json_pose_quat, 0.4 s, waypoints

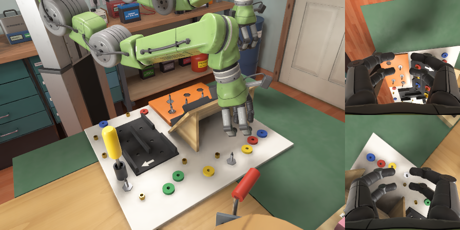R 634 -287 127, 31 -1 -95, -3 -100 0, 27, tips 18 -21 131, 18 21 130, -18 21 130, -18 -21 130. L 585 69 204, 1 0 -100, 65 -76 0, 30, tips 18 23 131, 18 -23 131, -18 -23 131, -18 23 131. Base. Camera 636 -791 529, -29 76 -59, 95 31 -7
{"right": {"position": [0.634, -0.287, 0.127], "rotation": [0.002, 0.987, -0.015, 0.158], "gripper": 0.027, "thumb": [0.018, -0.021, 0.131], "index": [0.018, 0.021, 0.130], "middle": [-0.018, 0.021, 0.130], "ring": [-0.018, -0.021, 0.130]}, "left": {"position": [0.585, 0.069, 0.204], "rotation": [0.001, 0.938, 0.346, 0.003], "gripper": 0.030, "thumb": [0.018, 0.023, 0.131], "index": [0.018, -0.023, 0.131], "middle": [-0.018, -0.023, 0.131], "ring": [-0.018, 0.023, 0.131]}, "base": [0.000, 0.000, 0.000]}

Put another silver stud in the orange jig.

{"right": {"position": [0.634, -0.304, 0.057], "rotation": [-0.001, 0.988, -0.004, 0.155]}, "left": {"rotation": [0.000, 0.938, 0.346, 0.003]}}
